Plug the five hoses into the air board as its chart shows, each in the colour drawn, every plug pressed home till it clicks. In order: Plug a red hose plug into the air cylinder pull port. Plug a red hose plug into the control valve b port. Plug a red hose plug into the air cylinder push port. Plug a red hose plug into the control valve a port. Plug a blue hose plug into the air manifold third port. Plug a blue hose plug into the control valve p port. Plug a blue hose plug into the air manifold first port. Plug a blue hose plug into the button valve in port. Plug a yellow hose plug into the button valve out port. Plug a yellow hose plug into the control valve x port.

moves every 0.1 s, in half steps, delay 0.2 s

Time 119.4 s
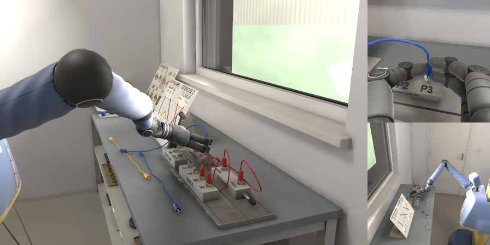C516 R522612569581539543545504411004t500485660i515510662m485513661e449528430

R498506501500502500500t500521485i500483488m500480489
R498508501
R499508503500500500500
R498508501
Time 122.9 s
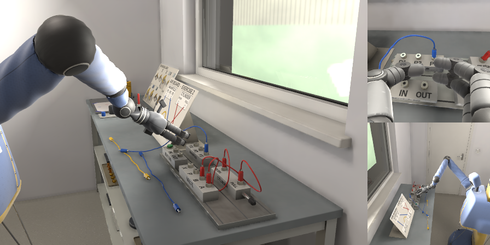C516 R499602564576555536537510408014t500481659i515518660m485518660e440511432

R428504559487522550500
R429504561487520550500
R428506564487520550500
R427508566488520551500e512498598
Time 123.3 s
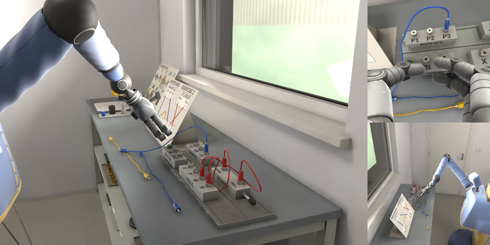C516 R482603574556580520518512402014t500481659i515518660m485518660e437497454

R430510565488520551500
R430508565490520551500e516516589
R431512562489520549500e505506588
R431516562489520549500e507514587
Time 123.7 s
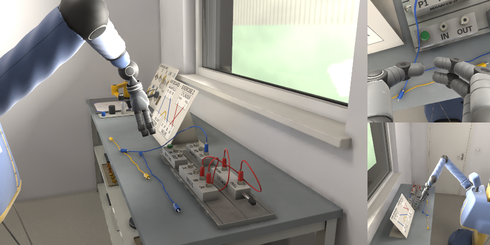C516 R466606587525597507499507400014t500481659i515518660m485518660e439495474

R433522561490518551500e525540579
R435530560490518551500
R438536557492518545500
R440538551492516536500
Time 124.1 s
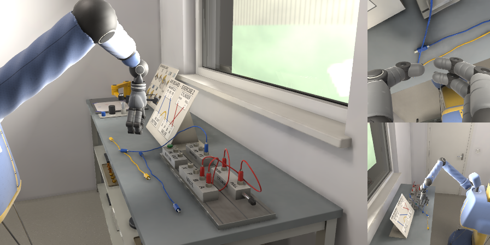C516 R451610600490599498483496401014t500481659i515518660m485518660e441499492

R444532545496510524500
R456526538
R474514521502500504500
R490504507
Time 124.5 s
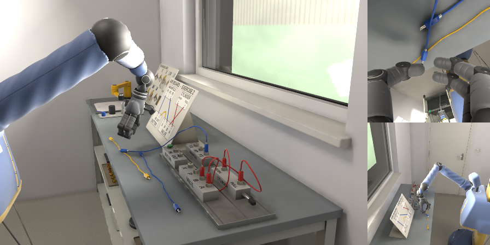C516 R439618610469595495476487404014t500481659i515518660m485518660e448512505

hold
hold
hold
hold
